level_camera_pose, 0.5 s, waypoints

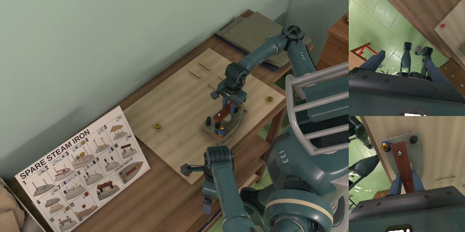R 220 1232 986, -1 100 1, -71 -2 71, 27. L 117 1095 543, 0 100 0, 30 0 95, 110. Base. Camera 1361, 0 79 61, 100 0 0
R555808497499600501429498571027 L529774386500600500530500595110 B500500500

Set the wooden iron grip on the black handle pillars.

R555808497499600501429498571042
